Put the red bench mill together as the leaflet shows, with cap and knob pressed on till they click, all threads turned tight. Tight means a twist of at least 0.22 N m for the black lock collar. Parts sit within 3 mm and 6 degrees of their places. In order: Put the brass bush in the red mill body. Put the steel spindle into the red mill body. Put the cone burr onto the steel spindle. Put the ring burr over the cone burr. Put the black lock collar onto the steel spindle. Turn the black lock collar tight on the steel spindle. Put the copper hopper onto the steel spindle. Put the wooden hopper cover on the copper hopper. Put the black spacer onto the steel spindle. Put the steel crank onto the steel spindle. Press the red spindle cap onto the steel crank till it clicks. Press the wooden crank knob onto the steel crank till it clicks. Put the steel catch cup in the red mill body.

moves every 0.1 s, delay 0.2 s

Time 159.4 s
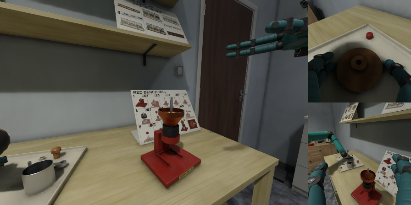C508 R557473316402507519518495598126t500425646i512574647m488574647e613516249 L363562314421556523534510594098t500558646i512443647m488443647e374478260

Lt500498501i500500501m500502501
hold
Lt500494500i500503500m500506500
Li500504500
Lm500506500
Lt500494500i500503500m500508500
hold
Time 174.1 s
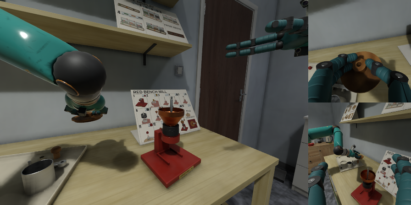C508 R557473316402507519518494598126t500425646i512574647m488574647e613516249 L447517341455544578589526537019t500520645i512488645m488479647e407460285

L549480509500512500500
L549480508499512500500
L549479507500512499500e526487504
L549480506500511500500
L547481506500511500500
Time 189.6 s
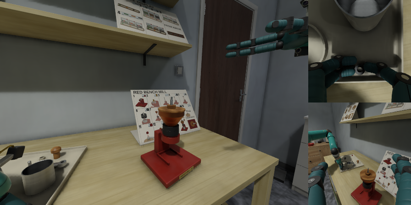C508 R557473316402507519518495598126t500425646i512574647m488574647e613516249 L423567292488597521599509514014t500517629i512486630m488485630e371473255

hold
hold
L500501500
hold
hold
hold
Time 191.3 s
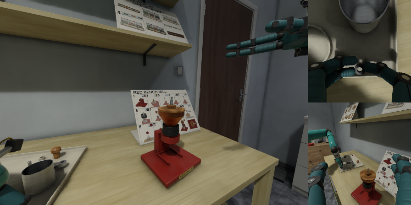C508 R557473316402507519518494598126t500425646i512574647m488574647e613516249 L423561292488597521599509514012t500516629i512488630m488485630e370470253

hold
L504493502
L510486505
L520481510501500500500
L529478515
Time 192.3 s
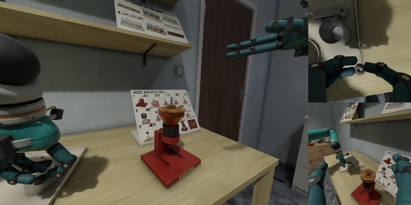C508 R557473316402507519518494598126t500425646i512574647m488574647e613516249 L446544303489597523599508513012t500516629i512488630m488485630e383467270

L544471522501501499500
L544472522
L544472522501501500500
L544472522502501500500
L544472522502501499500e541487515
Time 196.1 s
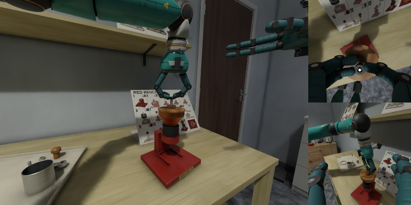C508 R557473316402507519518495598126t500425646i512574647m488574647e613516249 L515508341497597524600501509012t500516629i512488630m488485630e451459292

L500505499
L500505500499500500500
L500505501
L500506500
L500506500
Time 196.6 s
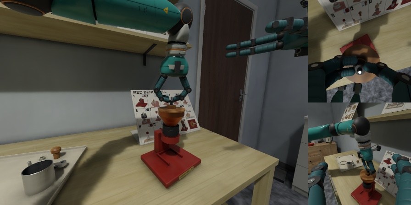C508 R557473316402507519518495598126t500425646i512574647m488574647e613516249 L515511341497597523600501509012t500516629i512488630m488485630e451460292

L500505500
L500504500
L500500500
hold
hold
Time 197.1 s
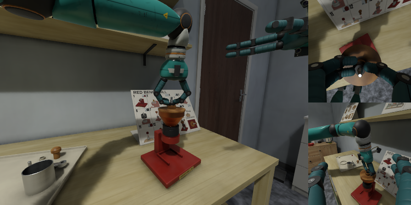C508 R557473316402507519518494598126t500425646i512574647m488574647e613516249 L515513341497597523600501509012t500516629i512488630m488485629e451461292

hold
hold
hold
Lt500499499m500502500
Lt500499500m500501500
Lt500501500m500499500
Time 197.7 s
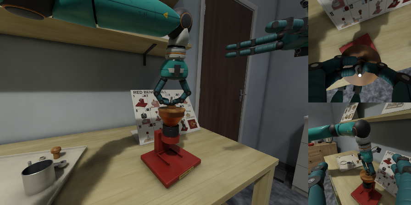C508 R557473316402507519518495598126t500425646i512574647m488574647e613516249 L515513341497597523600501509012t500516629i512488630m488485630e451461292

Lt500502500i500498500m500498500
Lt500503500i500496500m500496500
Lt500504500i500495500m500496500
Lt500502500
Li500496500
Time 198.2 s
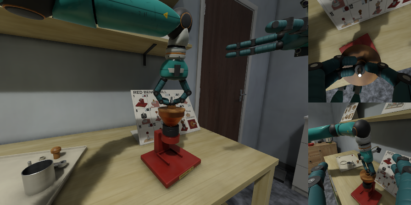C508 R557473316402507519518495598126t500425646i512574647m488574647e613516249 L515513341497597523600501509017t500518629i512486630m488483630e451461292

hold
L500494497
L501486494i500499501
L501482488i500499501
L501484481
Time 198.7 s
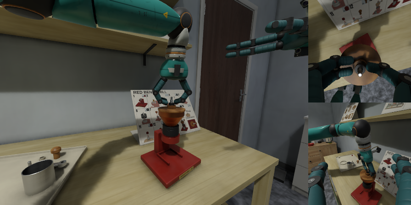C508 R557473316402507519518495598126t500425646i512574647m488574647e613516249 L515511340497597523600501509022t500520629i512481630m488481630e451459292

L501487480
L501492484
L501497491
L501499497
hold
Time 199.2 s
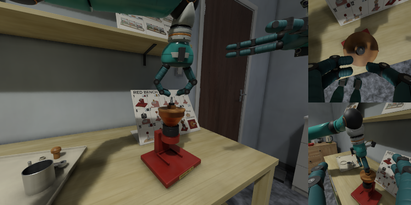C508 R557473316402507519518495598126t500425646i512574647m488574647e613516249 L516504331497597523600501509022t500520629i512481631m488481630e448455291

hold
Lt500502501i500499501m500499501
Lt500511510i500490509m500490510
Lt500529517i500471516m500471517
Lt500545515i500455515m500455515
Lt500540508i500460508m500460508
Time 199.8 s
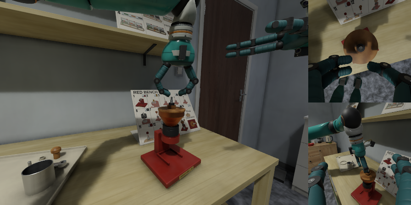C508 R557473316402507519518495598126t500425646i512574647m488574647e613516249 L516504331497597523600501509033t500526635i512476636m488475636e448455291

Lt500527500i500475501
Lt500514498i500486498m500486498
Lt500506498
hold
L498499498501498500500t500493500i500506500m500506500
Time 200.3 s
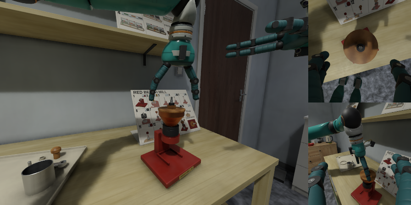C508 R557473316402507519518495598126t500425646i512574647m488574647e613516249 L516504331497597523600501509126t500574646i512428647m488427647e448455291

L492495493501493500500t500491501i500505501m500505501
L485494487501487500500t500490503i500507502m500507502
L477499480502479501500t500498499i500503499m500503499
L471505477503473502500t500500499i500502499m500502499
L468506478503471502500t500501498
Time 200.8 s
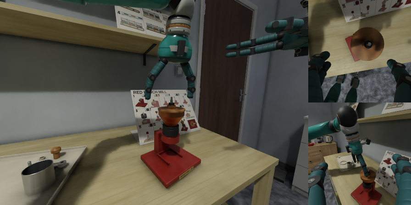C508 R557473316402507519518495598126t500425646i512574647m488574647e613516249 L509503325492597524596501529114t500565648i512434648m488434648e443453291

L467504480502470502500t500499499i500503499m500503499
L467501483502469503500t500498500i500502500m500502500e485490496
L467500486501469503500t500486502i500511502m500511502e487483493
L467498488501469503500t500499500i500501500m500501500e487481492
L467498489501469504500t500491501i500508501m500508501e488482492
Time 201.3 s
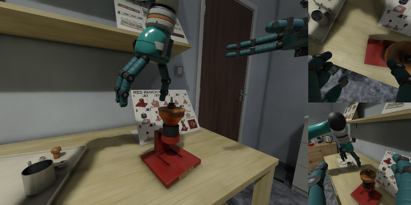C508 R558473316402507519518494598126t500425646i512574647m488574647e613516249 L491505315475595519565502576107t500562646i512438647m488438647e433448289

L467499491500470504500t500505499i500498499m500498499e487487493
L467498493500469503500t500504499i500497499m500497499e485489493
L466498496500469504500e485488492
L466499498500470504500e485492493
L467499499500470503500e483497494
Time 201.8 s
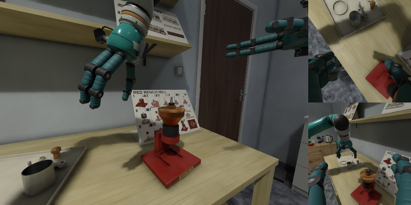C508 R557474316402507519518495598126t500425646i512574647m488574647e613517249 L473504310463593501512503599106t500562646i512439647m488439647e424440285

L467500500499470503500
L466503501498470504500
L466505503498470504500
L466508505498470503500
L465511507498470503500
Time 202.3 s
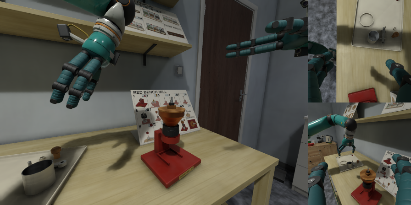C508 R557473316402507519518495598126t500425646i512574647m488574647e613516249 L454505309464590477455504589108t500563646i512438647m488438647e414441282

L465516508498470503500
L465519510498470502500
L465521511498470501500
L464525513497470502500
L465532515497470502500
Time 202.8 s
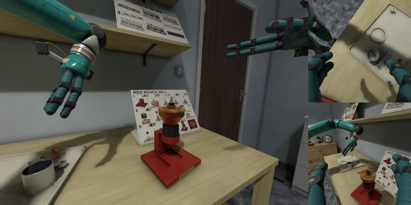C508 R557473316402507519518495598126t500425646i512574647m488574647e613516249 L435514314481588456413506549108t500563646i512438647m488438647e403449280

L466539517497471501500
L469544518498474500500
L472546518499477500500
L477544516499481500500
L481540514499485500500
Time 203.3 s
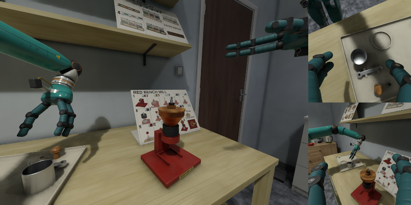C508 R557473316402507519518495598126t500425646i512574647m488574647e613516249 L418535323506585447400506498108t500563646i512438647m488438647e401466283

L487535510499489500500
L492529506500493500500
L496523503
L499517501
hold
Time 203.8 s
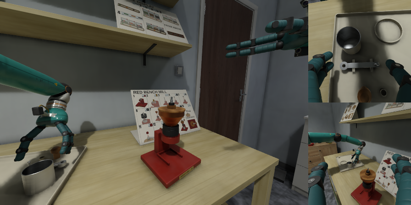C508 R557473316402507519518495598126t500425646i512574647m488574647e613516249 L411553327517583448402507480108t500563646i512438647m488438647e408483287

hold
L500500500
hold
L500501500t500503500i500497500m500497500
L501502500500499501500
L502504500m500498500
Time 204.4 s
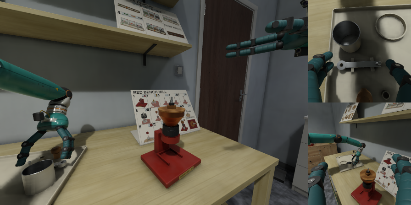C508 R557473316402507519518495598126t500425646i512574647m488574647e613516249 L411555327516584448402506480108t500563646i512438647m488438647e408484287

L501505499
L501505499
L500505500
L500505501
L500505500
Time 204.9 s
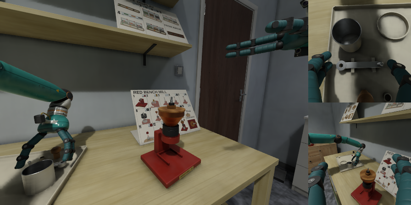C508 R557473316402507519518495598126t500425646i512574647m488574647e613516249 L412557327516584448402506479114t500566646i512435647m488435647e409486287

L500505500
L500505500
L501505500
L500505500
L500505500
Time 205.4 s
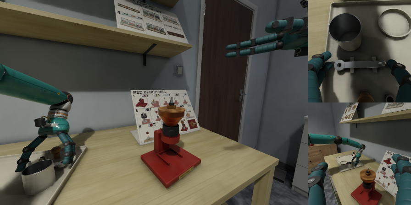C508 R557473316402507519518495598126t500425646i512574647m488574647e613516249 L412560327516584448402506479114t500566646i512435647m488435647e410488287

L500505500
L500506500
L500505500
L500500500t500499500
hold
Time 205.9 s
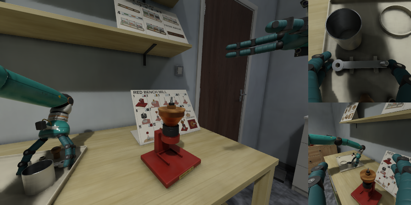C508 R558473316402507519518494598126t500425646i512574647m488574647e613516249 L412562327516584448402505479114t500566646i512435647m488435647e412490288

hold
hold
hold
Lt500499500
L500499500t500492500i500507500m500508500
